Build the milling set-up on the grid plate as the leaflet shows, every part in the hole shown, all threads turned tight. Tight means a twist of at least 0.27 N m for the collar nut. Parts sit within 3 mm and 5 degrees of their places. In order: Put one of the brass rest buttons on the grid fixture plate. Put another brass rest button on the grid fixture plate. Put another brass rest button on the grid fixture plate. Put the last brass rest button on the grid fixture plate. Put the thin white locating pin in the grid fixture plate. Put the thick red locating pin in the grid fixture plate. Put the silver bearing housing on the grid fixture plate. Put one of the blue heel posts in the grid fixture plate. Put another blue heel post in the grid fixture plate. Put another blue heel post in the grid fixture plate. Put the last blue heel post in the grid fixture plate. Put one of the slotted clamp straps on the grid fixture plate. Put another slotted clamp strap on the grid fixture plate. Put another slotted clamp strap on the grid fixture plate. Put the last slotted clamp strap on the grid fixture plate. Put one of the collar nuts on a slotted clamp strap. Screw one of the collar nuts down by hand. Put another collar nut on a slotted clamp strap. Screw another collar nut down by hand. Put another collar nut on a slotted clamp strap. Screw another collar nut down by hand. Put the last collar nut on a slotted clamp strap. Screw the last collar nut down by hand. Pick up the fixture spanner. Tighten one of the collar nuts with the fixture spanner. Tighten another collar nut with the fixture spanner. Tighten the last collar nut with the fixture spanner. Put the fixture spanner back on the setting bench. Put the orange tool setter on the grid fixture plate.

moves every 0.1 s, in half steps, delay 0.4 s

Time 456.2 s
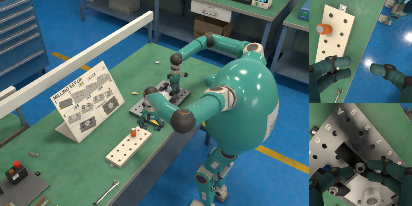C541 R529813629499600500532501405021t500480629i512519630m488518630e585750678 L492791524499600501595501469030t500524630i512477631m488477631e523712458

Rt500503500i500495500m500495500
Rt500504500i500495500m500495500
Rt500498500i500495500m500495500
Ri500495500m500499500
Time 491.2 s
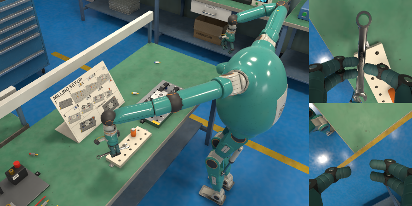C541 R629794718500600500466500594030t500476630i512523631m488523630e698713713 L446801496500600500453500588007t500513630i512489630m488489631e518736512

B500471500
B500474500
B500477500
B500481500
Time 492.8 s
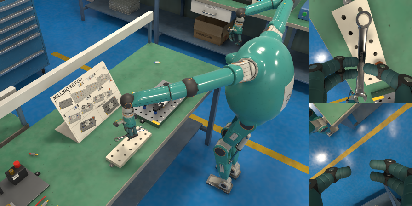C541 R646794743500600500466500594030t500476630i512523631m488523630e718713739 L465801524499600501447499585007t500513630i512489630m488489631e538734537

L533502580501434498500
L531502580501434498500
L530500582501434498500
L530502582500434500500
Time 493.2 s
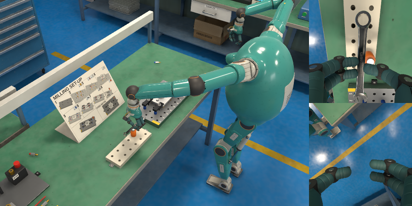C541 R647794743500600500466500594030t500476630i512523631m488523630e718713739 L471801539500600499417500555007t500513629i512489631m488489631e543726530

L530502582498434499500
L533502580499432498500
L532500582501432498500
L531502580500434500500e485496523
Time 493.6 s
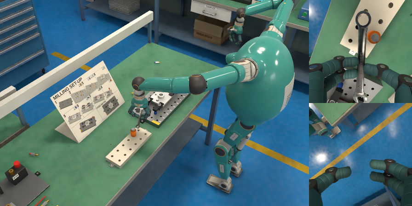C541 R647794743500600500466500594030t500476630i512523631m488523630e718713739 L478801557500600499400500508007t500513629i512489631m488489631e545723529

L531506580498434499500e483496530
L531514580498434499500e480502534
L525524570500444500500
L518540547501462498500
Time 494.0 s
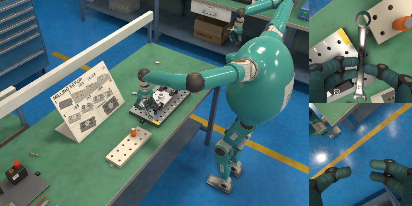C541 R647794743500600500466500594030t500476630i512523631m488523630e718713739 L485802576501600499409500459007t500513629i512489631m488489631e543722532

L509536526501478498500
L504518509
hold
hold
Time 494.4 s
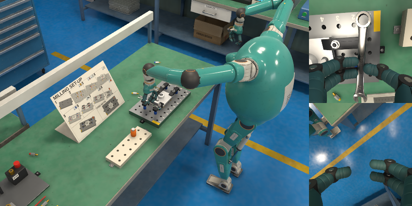C541 R647794743500600500466500594030t500476630i512523631m488523630e718713740 L491806592501600498435500424007t500513629i512489631m488489631e539723539

L501500498499500502500
hold
hold
L500506506500496500500
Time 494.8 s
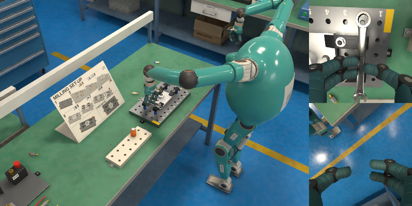C541 R647794743500600500466500594030t500476630i512523631m488523630e718713740 L492810594502600499440500420007t500513629i512489631m488489631e537725541

L499514512500492500500
hold
L501502504
hold
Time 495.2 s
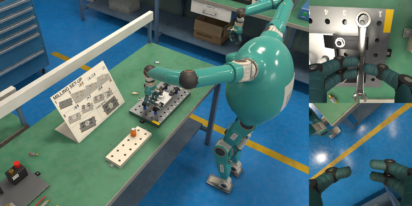C541 R647794743500600500466500594030t500476630i512523631m488523630e718713740 L492810594501600498441499419007t500513629i512489631m488489631e537725541

hold
L500500500
hold
L500502500
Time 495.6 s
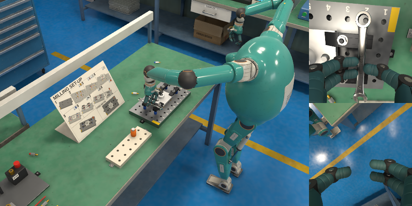C541 R647794743500600500466500594030t500476630i512523631m488523630e718713740 L492812595501600498443499418007t500513629i512489631m488489631e536726543

L500504500
hold
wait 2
L500504500
L500508500
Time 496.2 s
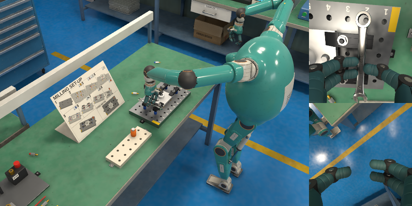C541 R647794743500600500466500594030t500476630i512523631m488523630e718713740 L492812595501600498443500418007t500513629i512489631m488489631e536726543

L502506501
hold
hold
hold
hold
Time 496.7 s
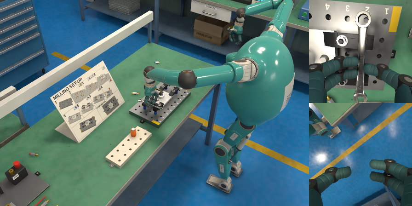C541 R647794743500600500466500594030t500476630i512523631m488523630e718713740 L492813595501600498443500418007t500513629i512489631m488489631e536726543

L498500499
L500502500
hold
L500502500
hold
Lt500497499i500504498
